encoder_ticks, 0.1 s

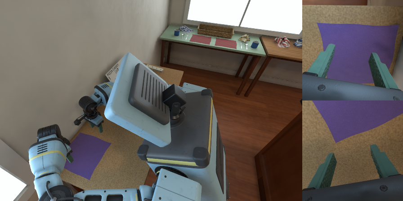R joints 119 13 -92 78 -87 90 -12, 549 -33 958, 0 -1 -100, 97 -23 0, 60. L joints 123 28 -98 77 97 -87 -56, 595 179 961, 0 0 -100, 97 -23 0, 60. Torso joints 415. Base. Camera 79 412 1749, 20 -69 -69, -95 -31 3
3404,2194,1003,2934,1063,3072,1915,60,3448,2372,932,2921,3154,1055,1411,60,415,0,0,2048

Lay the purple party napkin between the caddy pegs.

3401,2160,1004,2827,1055,3074,1766,60,3445,2361,934,2889,3154,1052,1465,60,415,0,0,2048
